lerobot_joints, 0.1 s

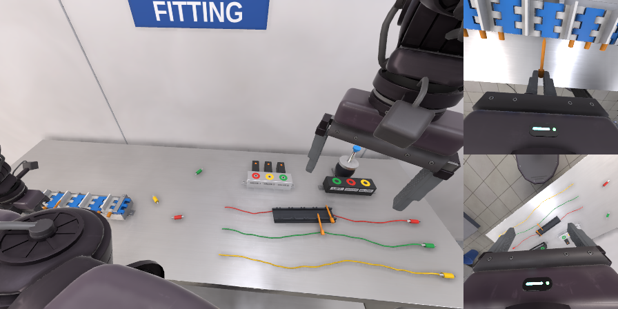R joints 146 11 -102 97 -84 54 173, 374 9 444, 0 0 -100, 0 100 0, 110. L joints 68 129 -102 85 -62 17 -101, 47 697 111, 1 -1 -100, 50 -86 1, 10. Torso joints 855. Base. Camera 120 51 671, 60 41 -69, 57 -82 0
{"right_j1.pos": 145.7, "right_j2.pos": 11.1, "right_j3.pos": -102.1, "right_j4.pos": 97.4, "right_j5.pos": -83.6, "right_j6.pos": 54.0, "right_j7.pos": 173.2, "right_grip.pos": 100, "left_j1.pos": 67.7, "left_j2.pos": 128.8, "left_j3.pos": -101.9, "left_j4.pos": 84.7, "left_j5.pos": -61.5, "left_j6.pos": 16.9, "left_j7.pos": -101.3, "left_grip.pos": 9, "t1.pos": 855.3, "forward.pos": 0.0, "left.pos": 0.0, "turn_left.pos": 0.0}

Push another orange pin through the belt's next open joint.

{"right_j1.pos": 145.7, "right_j2.pos": 11.2, "right_j3.pos": -102.1, "right_j4.pos": 97.4, "right_j5.pos": -83.6, "right_j6.pos": 54.0, "right_j7.pos": 173.1, "right_grip.pos": 100, "left_j1.pos": 66.9, "left_j2.pos": 124.4, "left_j3.pos": -106.4, "left_j4.pos": 73.5, "left_j5.pos": -58.4, "left_j6.pos": 22.0, "left_j7.pos": -106.6, "left_grip.pos": 0, "t1.pos": 855.1, "forward.pos": 0.0, "left.pos": 0.0, "turn_left.pos": 0.0}
